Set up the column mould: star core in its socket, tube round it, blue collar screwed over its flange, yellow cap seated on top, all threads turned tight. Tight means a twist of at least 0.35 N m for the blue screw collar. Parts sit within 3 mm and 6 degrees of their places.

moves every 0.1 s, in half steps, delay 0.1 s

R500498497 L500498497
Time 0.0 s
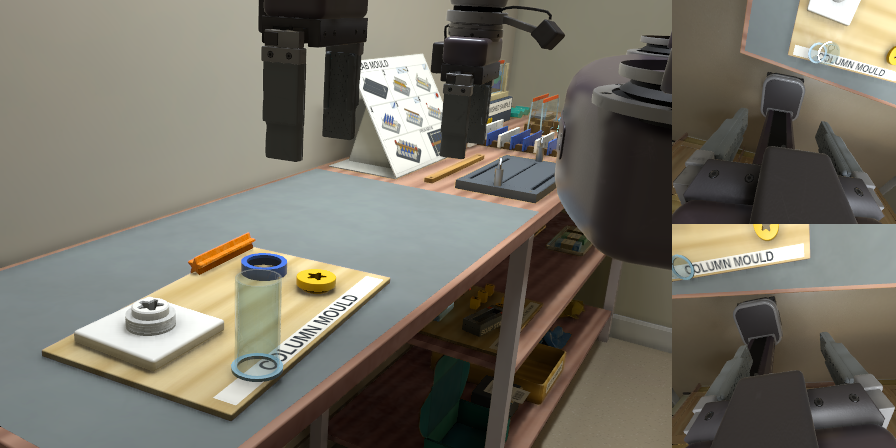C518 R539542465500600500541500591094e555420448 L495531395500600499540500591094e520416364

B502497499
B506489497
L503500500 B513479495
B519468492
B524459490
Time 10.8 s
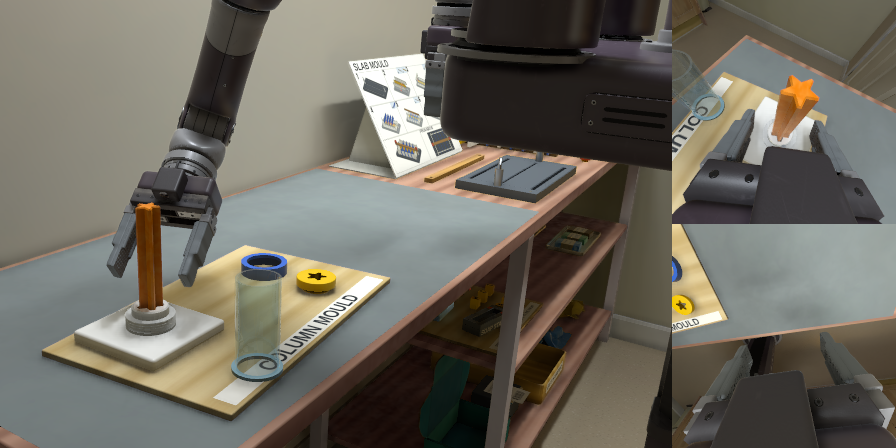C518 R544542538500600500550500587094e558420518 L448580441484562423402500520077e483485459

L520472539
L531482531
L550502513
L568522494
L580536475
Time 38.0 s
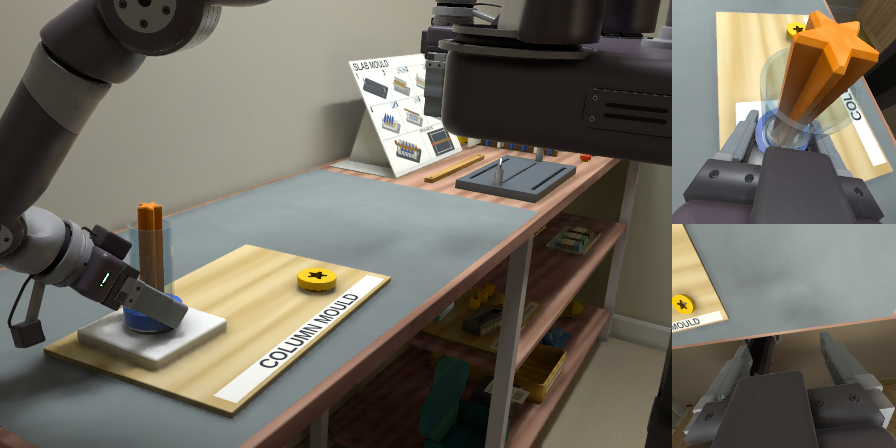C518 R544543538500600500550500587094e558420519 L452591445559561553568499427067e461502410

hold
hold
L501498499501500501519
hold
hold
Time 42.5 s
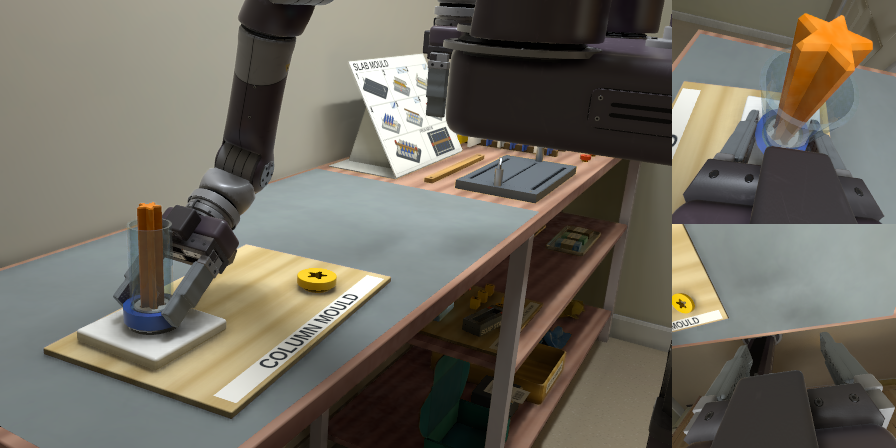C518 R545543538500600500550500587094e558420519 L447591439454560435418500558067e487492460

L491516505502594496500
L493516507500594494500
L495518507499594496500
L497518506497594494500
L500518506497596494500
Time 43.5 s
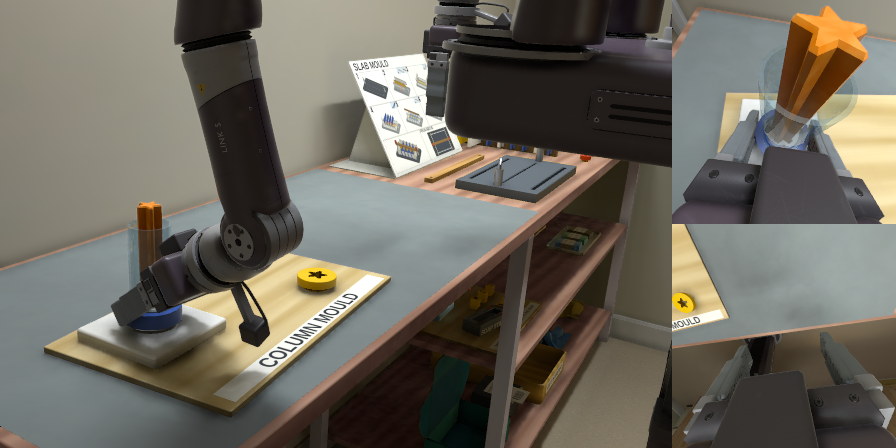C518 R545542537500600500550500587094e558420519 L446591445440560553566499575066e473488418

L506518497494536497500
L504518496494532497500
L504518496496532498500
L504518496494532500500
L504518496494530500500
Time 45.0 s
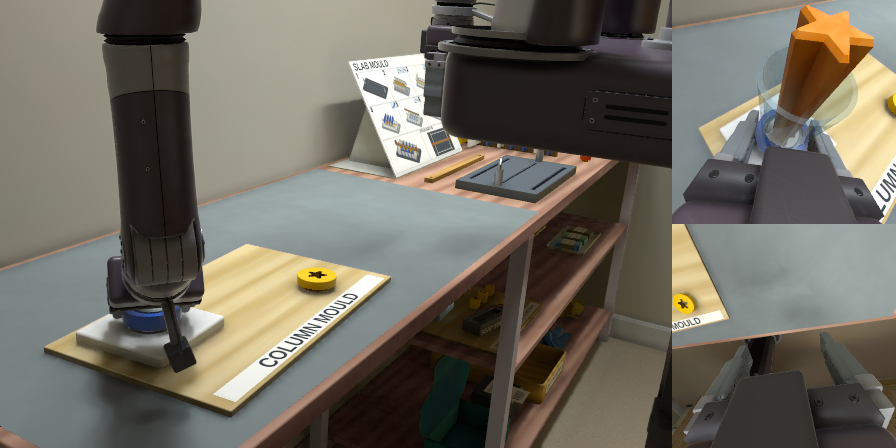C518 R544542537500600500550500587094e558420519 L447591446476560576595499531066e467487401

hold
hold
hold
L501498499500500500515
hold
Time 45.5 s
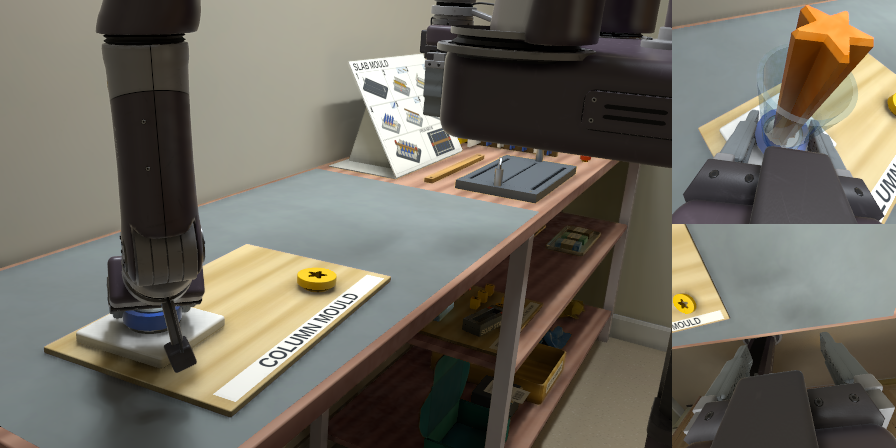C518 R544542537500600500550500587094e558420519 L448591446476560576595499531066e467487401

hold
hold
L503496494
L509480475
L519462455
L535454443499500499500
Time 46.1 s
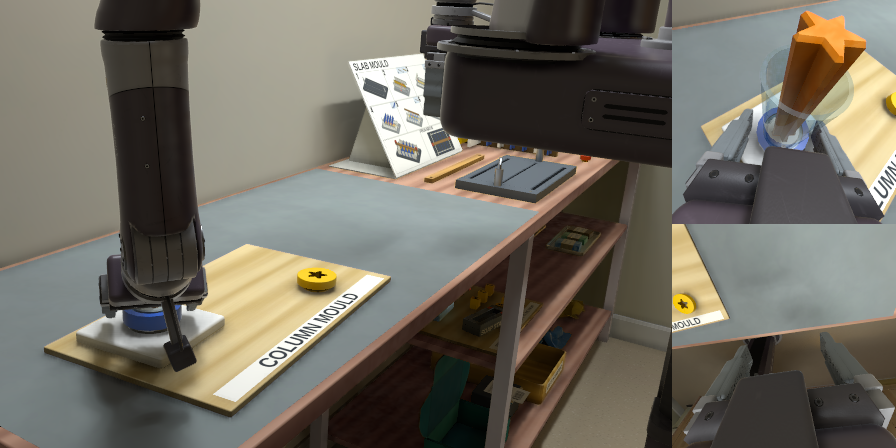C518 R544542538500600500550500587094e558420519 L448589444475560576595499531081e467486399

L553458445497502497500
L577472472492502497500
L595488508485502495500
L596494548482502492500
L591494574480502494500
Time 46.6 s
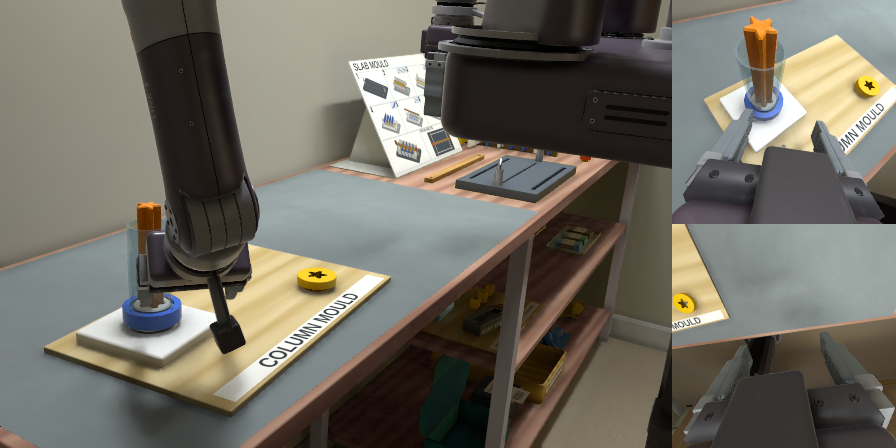C518 R544542537500600500550500587094e558420519 L463581435477565572595499531081e472474392

L579494588480502494500
L570494593480502494500
L566496594480502494500
L564498596482502495500
L563504597483504494500
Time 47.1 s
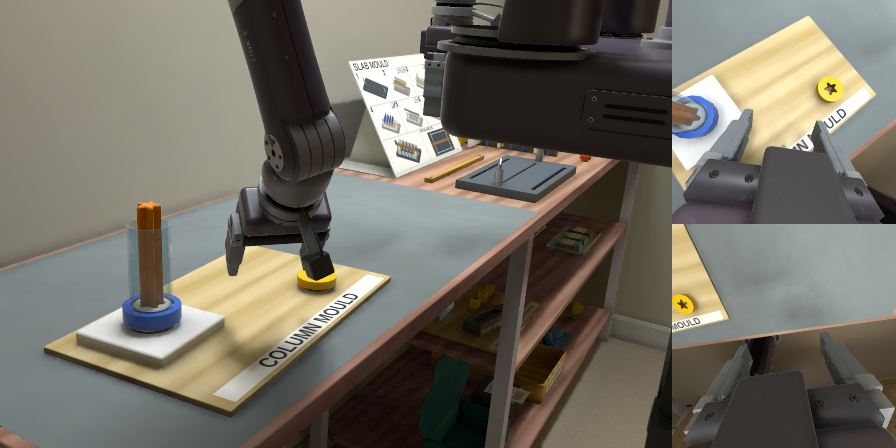C518 R544542538500600500550500587094e558420519 L483580458482579559595499530081e481466428

L557508594485504495500
L545512578487502495500
L533512556492500497500
L517506528
hold
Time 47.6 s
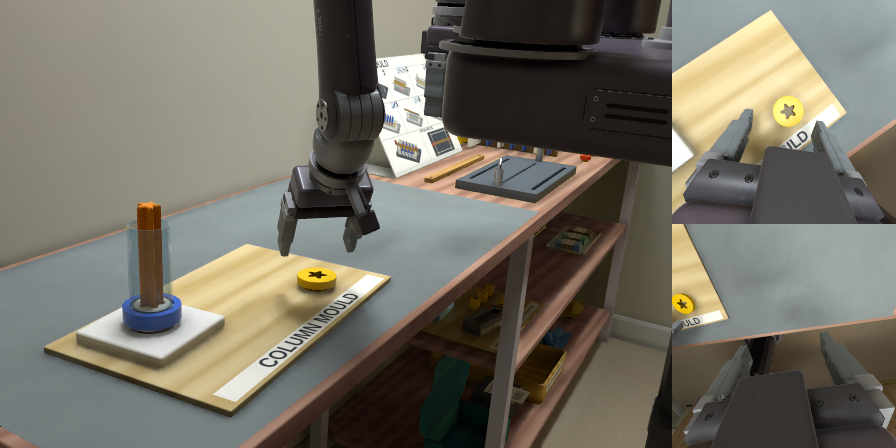C518 R545543538500600500550500587094e558420519 L496583479486587547596500529081e502463455

L500498497
hold
hold
hold
L500500497
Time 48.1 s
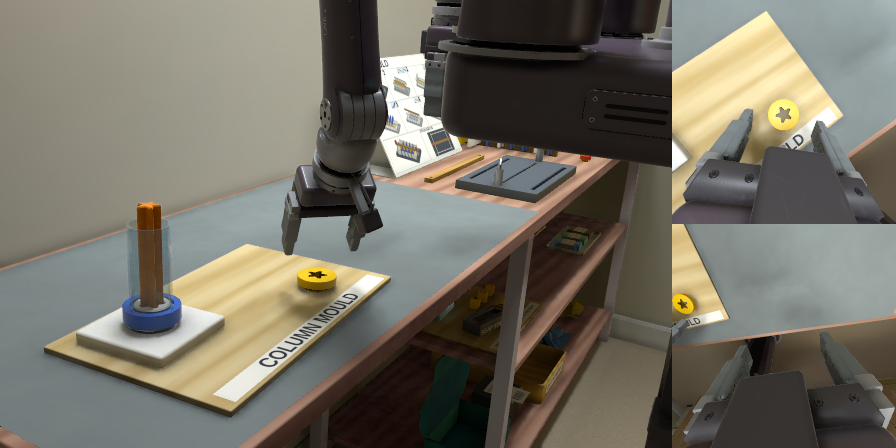C518 R544542538500600500550500587094e558420519 L497583481486587547596500529081e503463456

hold
hold
L501502499500502500497
L500526508
L498552518
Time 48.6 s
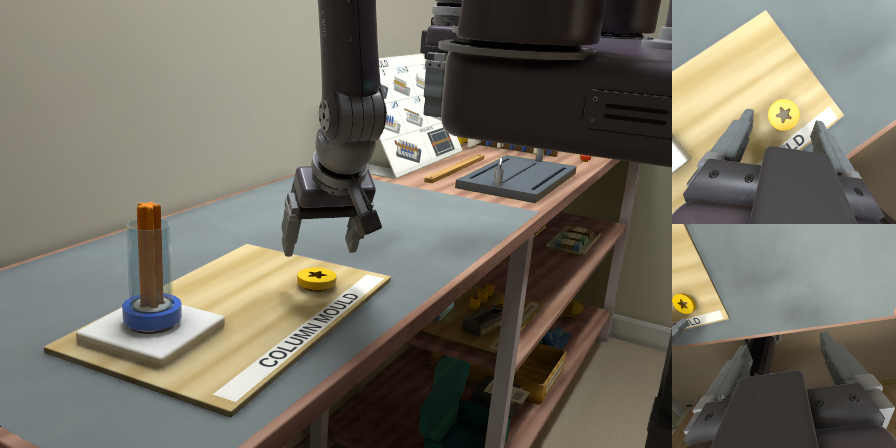C518 R544542538500600500550500587094e558420519 L497584481487587547596499528078e502464456

L496562523
L498554518
L500532508501500501500
hold
hold
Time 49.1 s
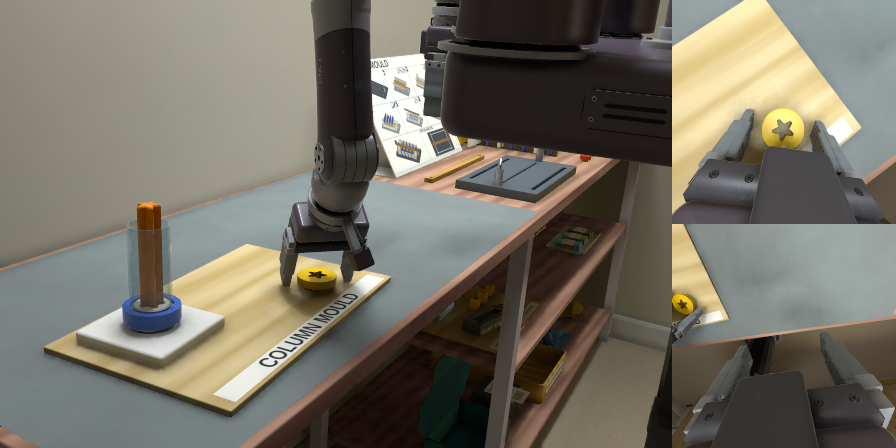C518 R544543538500600500550500587094e558420519 L496597486486587548596500528078e502477460

hold
L500498497500500500460
L500500497500500500460
L501500499500500500460
L501498499500500500490
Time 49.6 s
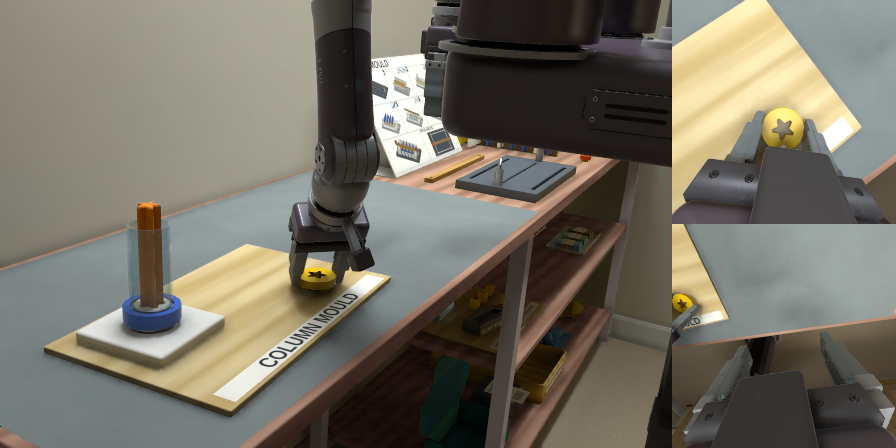C518 R544542538500600500550500587094e558420519 L496597485486587548596500528052e502477460

L500494497500500500490
L497472494500498500490
L492448488
L474430472501498499500
L456424453501496499500
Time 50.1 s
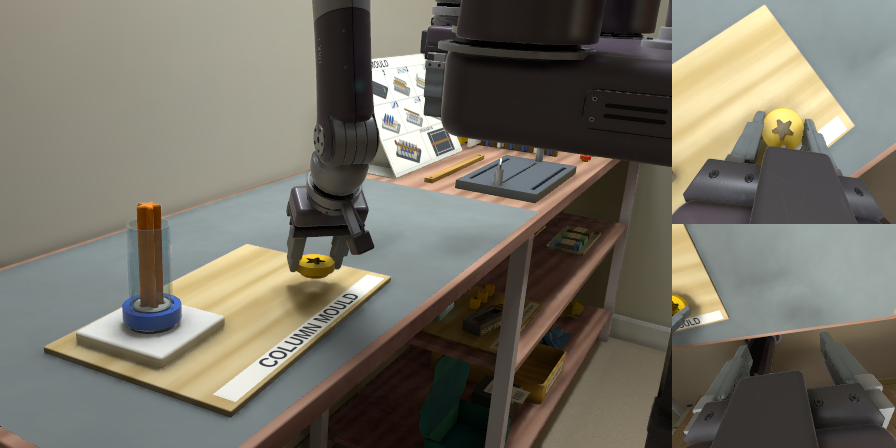C518 R544543538500600500550500587094e558420519 L494589484486587547596500529051e502471458

L444424440500494500500
L439428437499492501500
L437430435499492501500
L436430434500492500500
L433434434500492500500
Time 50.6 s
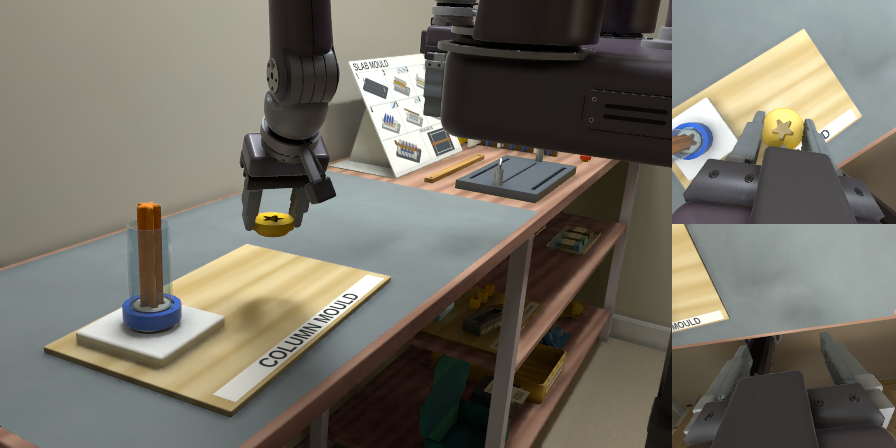C518 R544542538500600500550500587094e558420519 L479570469484587547594499534051e491452442

L429438435500492500500
L425442436499490501500
L422448436499490501500
L417456437500490500500
L420466440500490500500
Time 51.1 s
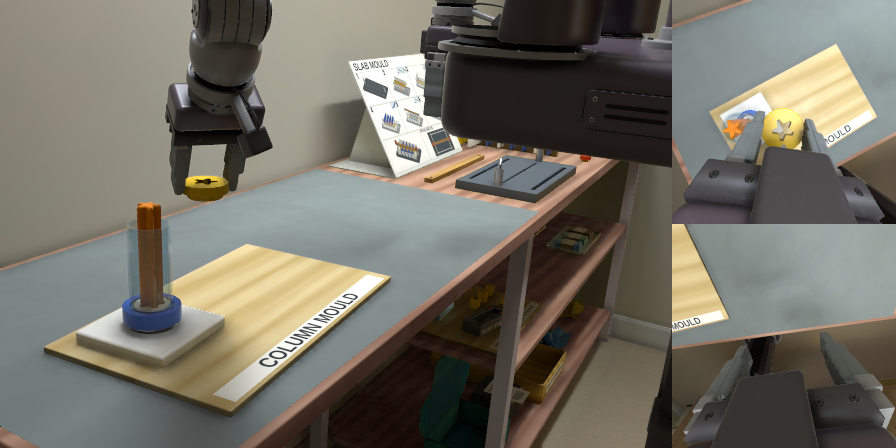C518 R544542538500600500550500587094e558420519 L460555452480587546591499541051e485437423

L435484454499490501500
L457500469499492501500
L479502484
L495500494
hold
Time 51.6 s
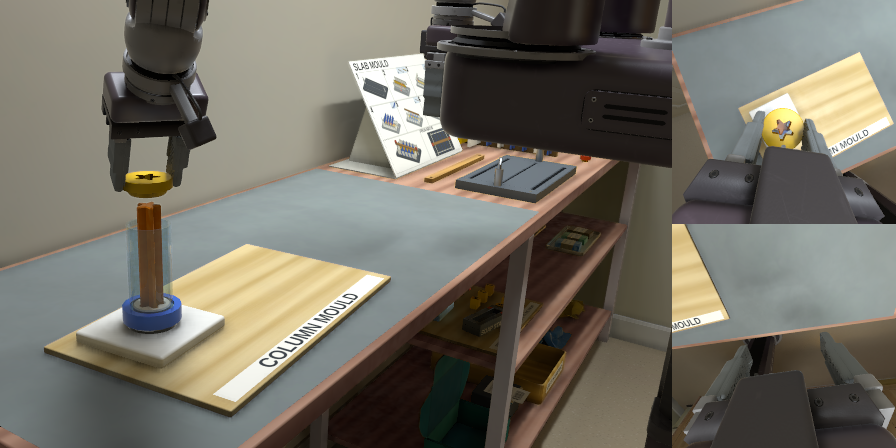C518 R544542537500600500550500587094e558420519 L447552444477587544588499547051e480435414

hold
hold
hold
L501508499
L501518501
L501524501
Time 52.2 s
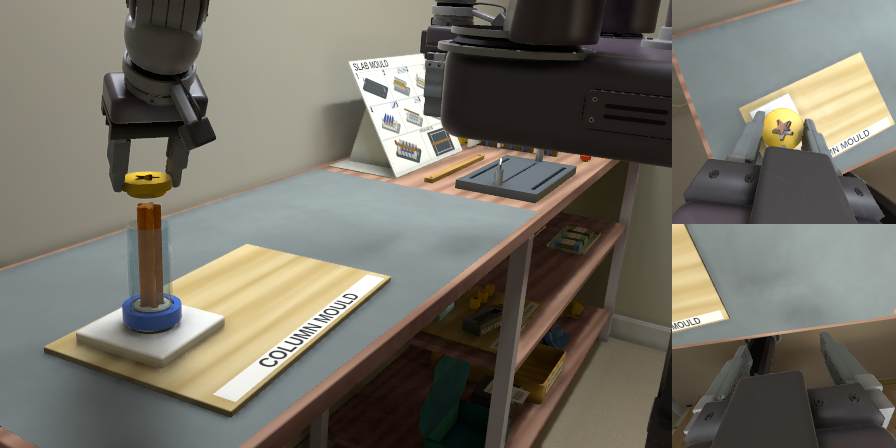C518 R544542537500600500550500587094e558420519 L447553444477587544588499547051e479436414

L503526500
L501524499
L503522497
L504516496
L506510495
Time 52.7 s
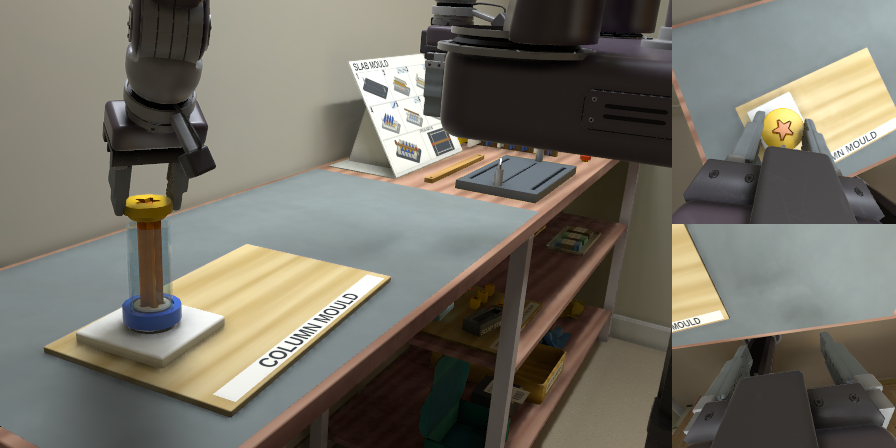C518 R544542537500600500550500587094e558420519 L447560444477587544588499547051e476442415

L504502499
L503500506
L498500507
L493500501
L495498494
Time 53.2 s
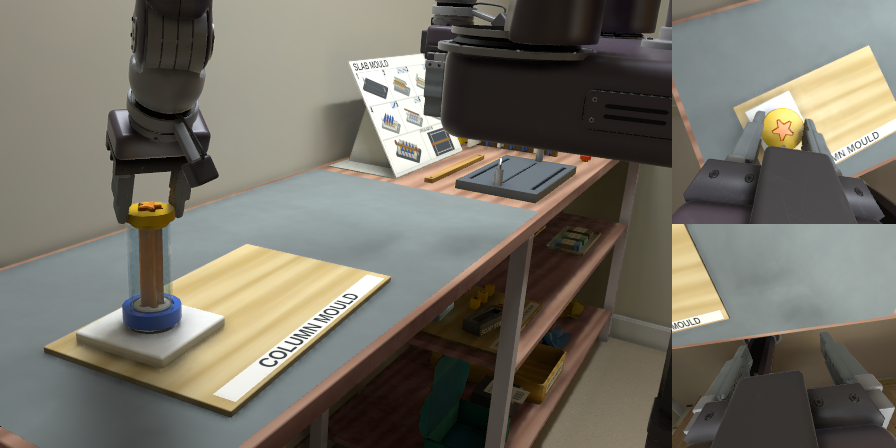C518 R544542537500600500550500587094e558420519 L448562444477587544588499547051e476444416

L502498490
L509500495
L511502500
L507504502
L500508500
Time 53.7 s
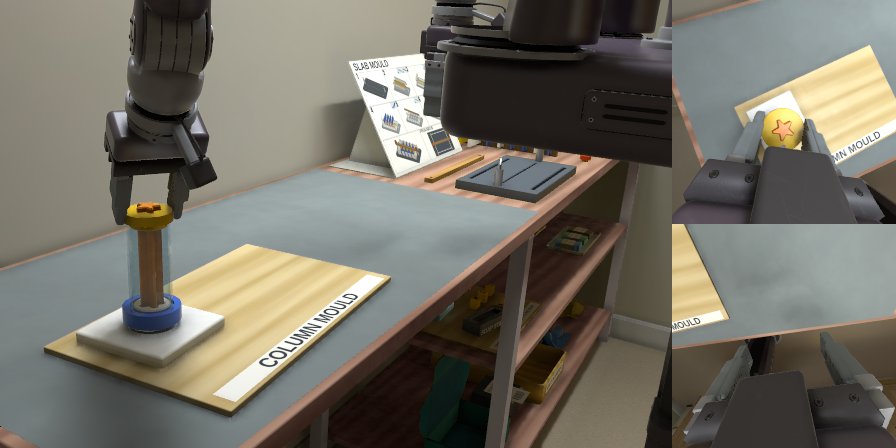C518 R544542537500600500550500587094e558420519 L448562444477587544588500547051e476444415

hold
L500508500
hold
hold
L500512500
L500516500
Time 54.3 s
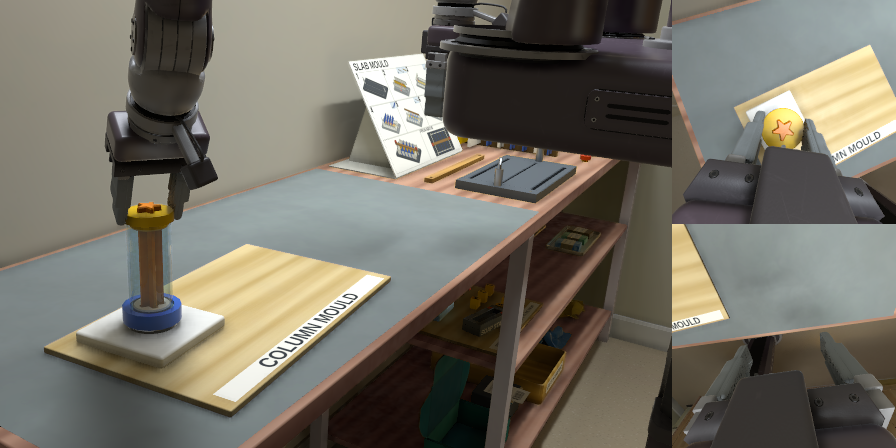C518 R545542537500600500550500587094e558420519 L448562444477587544588500547051e475444415

L500522500
L500526500
L501528499
L501530499
L501530499
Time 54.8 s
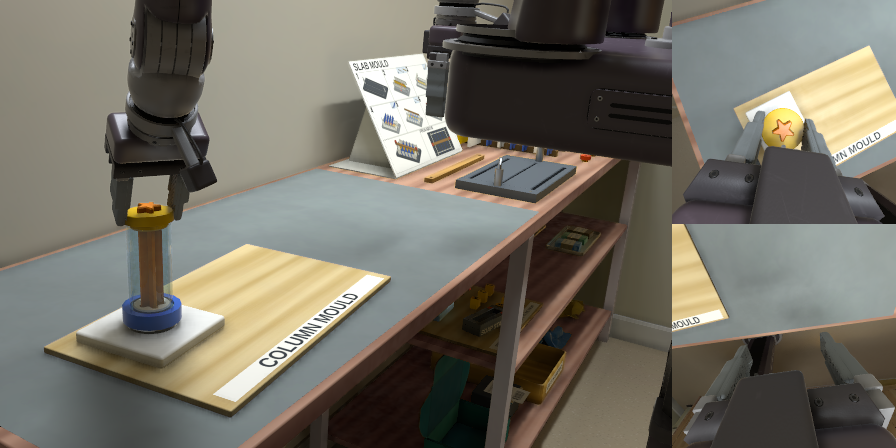C518 R545542537500600500550500587094e558420519 L448563444477586545589500546051e475445415

L501530499
hold
hold
L501532499
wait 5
L499502499
L500502497
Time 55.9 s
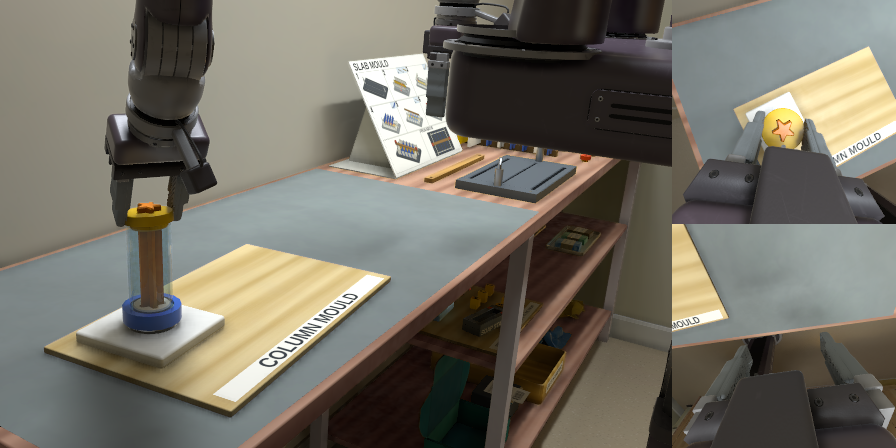C518 R545542538500600500550500587094e558420519 L448563444476586546589500547051e475446415

L501502499
hold
hold
hold
L503502497499500499528
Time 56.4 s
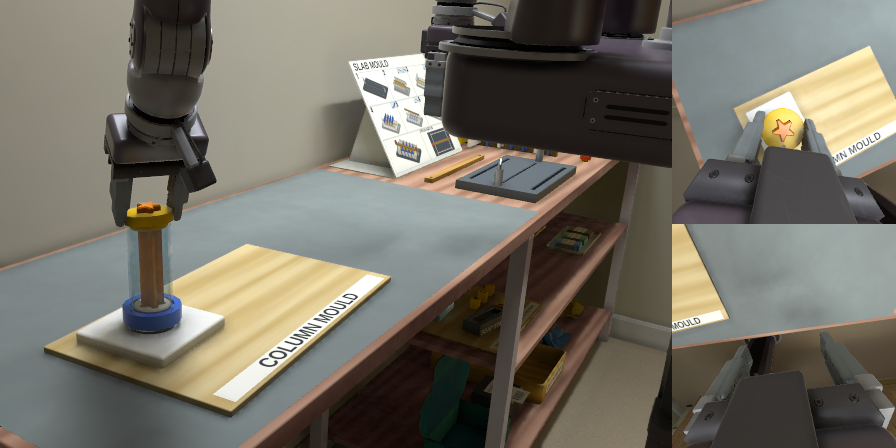C518 R544542537500600500550500587094e558420519 L447563444477586545588499547051e475445415

hold
hold
hold
L503494497
L507470490
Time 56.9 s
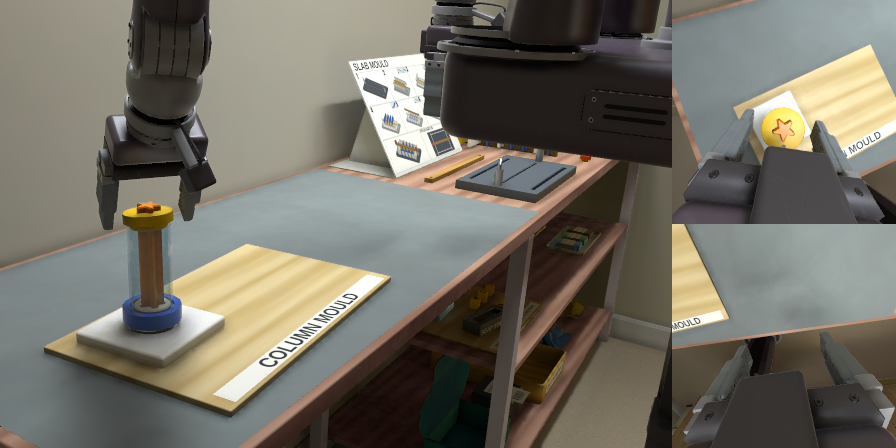C518 R544542537500600500550500587094e558420519 L448563444478587544588499547079e475445415

L512442478
L518414467
L523400463
L521410467
L515432475
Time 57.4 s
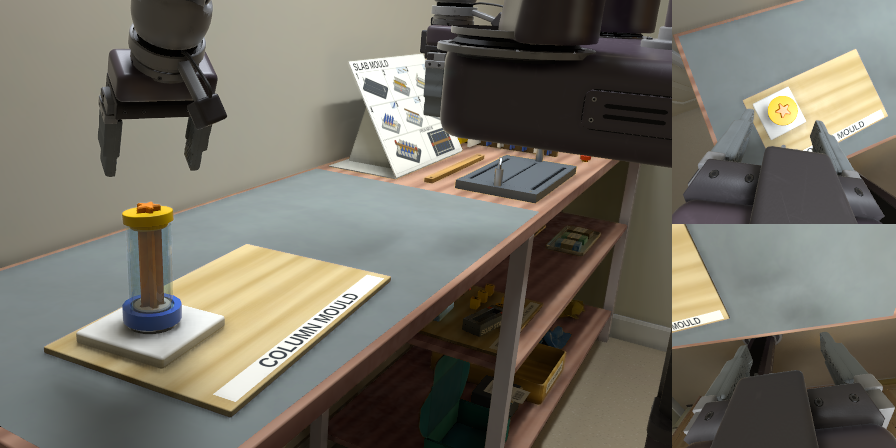C518 R544542537500600500550500587094e558420519 L451544437477587544588499547079e484429410

L508462488
hold
L501498499
hold
hold
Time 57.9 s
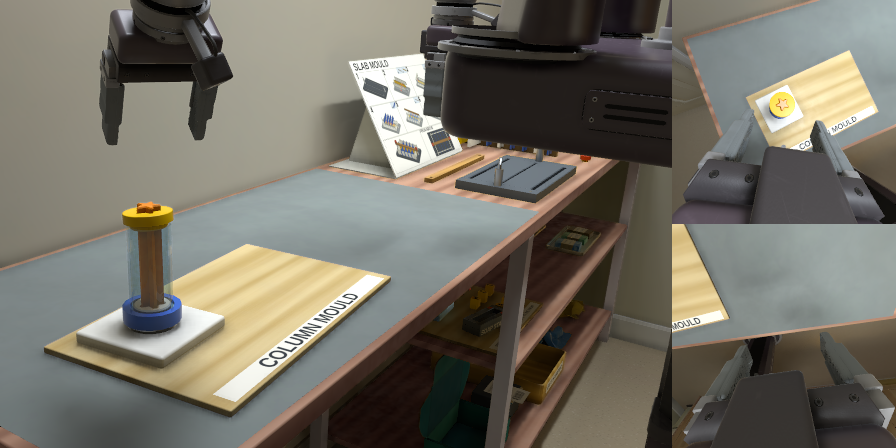C518 R544542538500600500550500587094e558420519 L452537435478587544588499547079e489422407

hold
hold
L503498500
hold
L503498500
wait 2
L497522508499500499500
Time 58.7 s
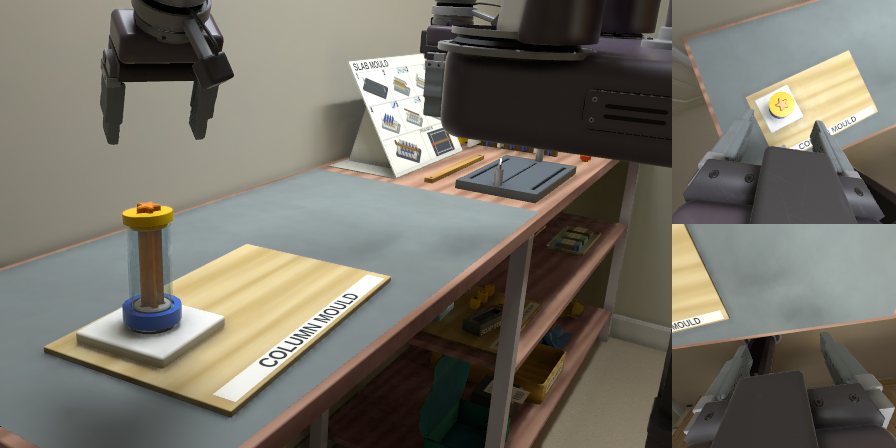C518 R544542537500600500550500587094e558420519 L453537435478587544588499547079e490422407

L491548519496500496500
L486566526493500493500
L486572529493500493500
L486570526493500495500
L491566522494500497500
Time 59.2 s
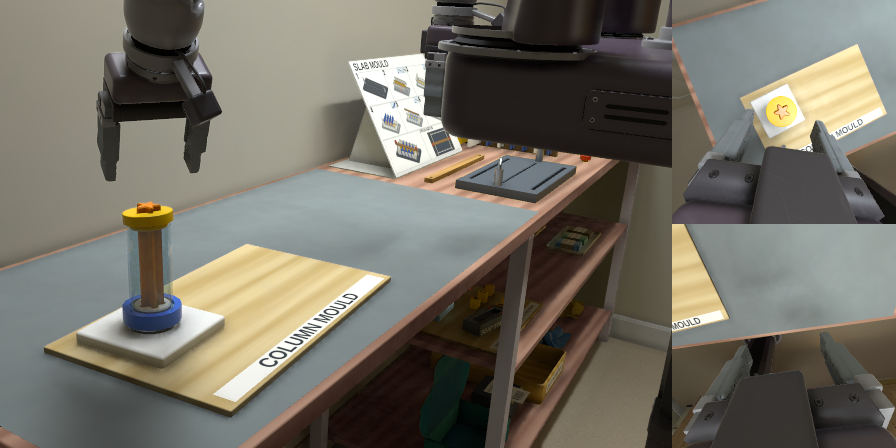C518 R544542537500600500550500587094e558420519 L450550440482589541588497547079e481432413

L494554517
L497540511
L498522504500500500500
hold
hold
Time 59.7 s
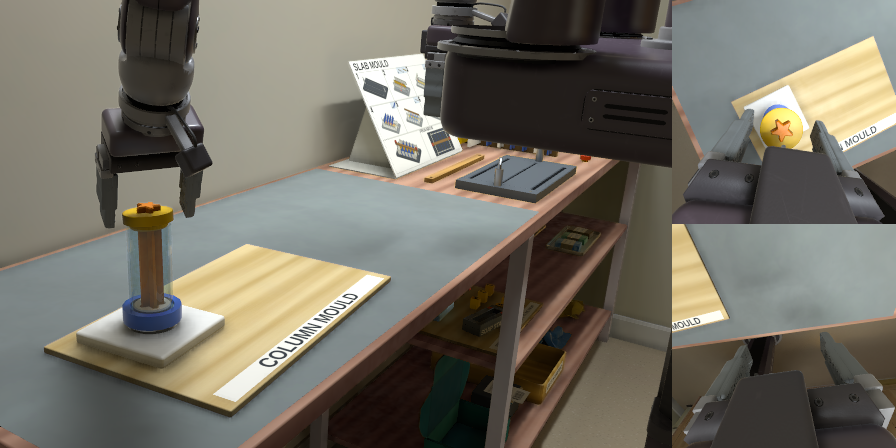C518 R544542537500600500550500587094e558420519 L448563444484591539588496547079e474443418

hold
L501498499500500500460
L501498499500500500460
L501498499500500500460
L503498500500500500490
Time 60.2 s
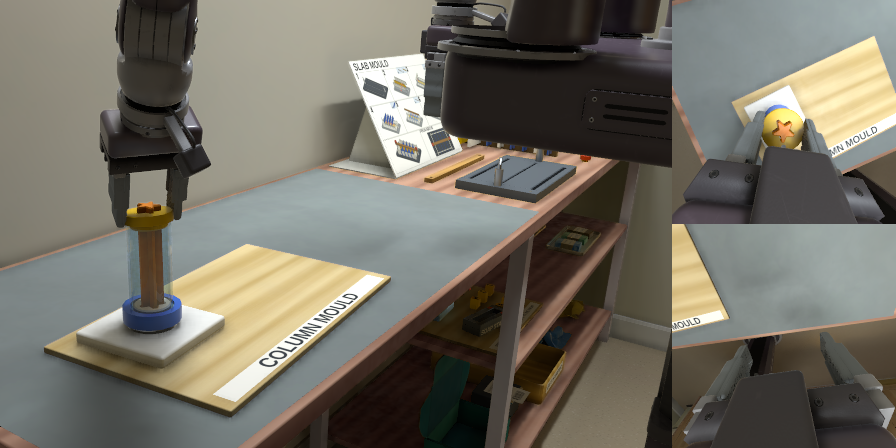C518 R544542537500600500550500587094e558420519 L447563444484591539588496547051e474443418

L503498500503500503490
L503496500505500506490
L503494500508500509500
L503492500508500509500
L500492500507500507500
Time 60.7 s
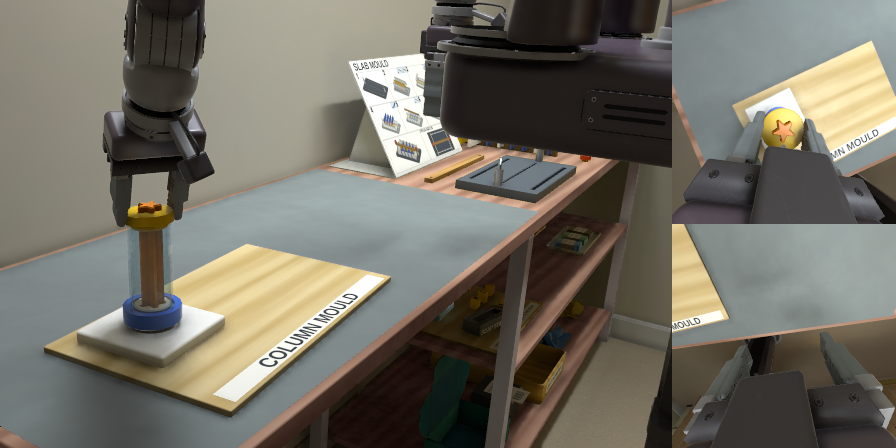C518 R544542537500600500550500587094e558420519 L448563444480588542588498547051e475444416

L498496504
L499500501
L497502494
L502502490
L507502493
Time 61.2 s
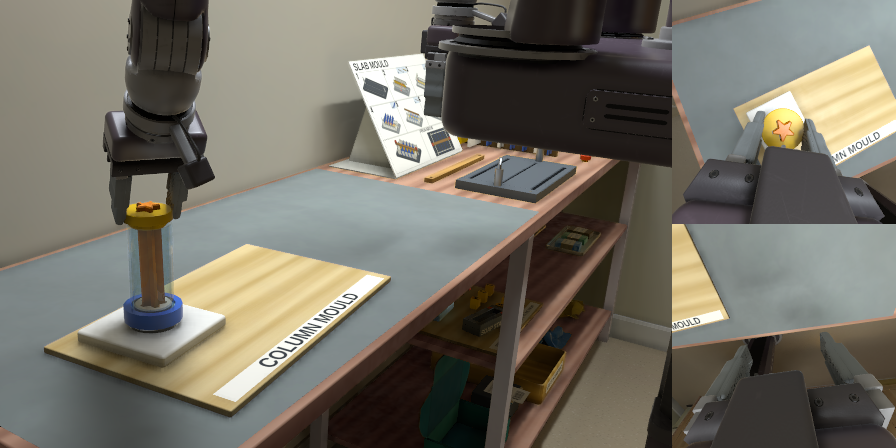C518 R544542538500600500550500587094e558420519 L447562444478587544589499546051e475444415

L510502499
L508502503
L503502503
L496502498
L496504496
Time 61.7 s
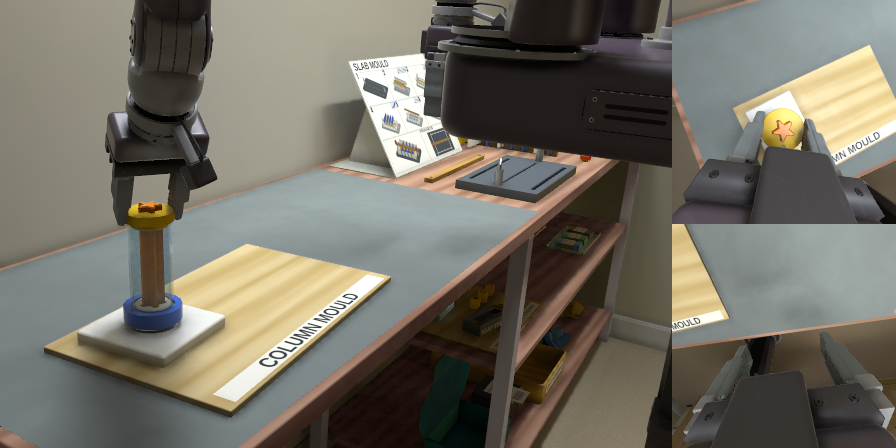C518 R544542537500600500550500587094e558420519 L448563445478587544588499547051e476444416

L500508497
L503510497
hold
hold
L503508497
L503512497
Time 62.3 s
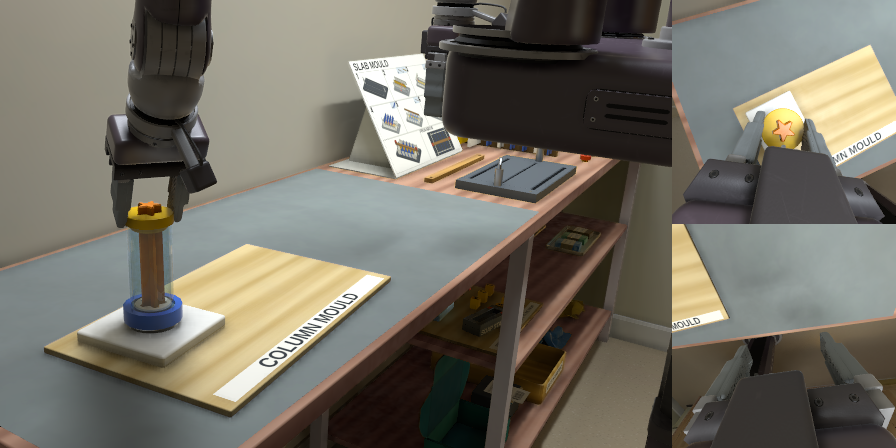C518 R545542538500600500550500587094e558420519 L447563445477587544589500547051e475445415

L503518497
L503522497
L500524497
L500528497
L502530496
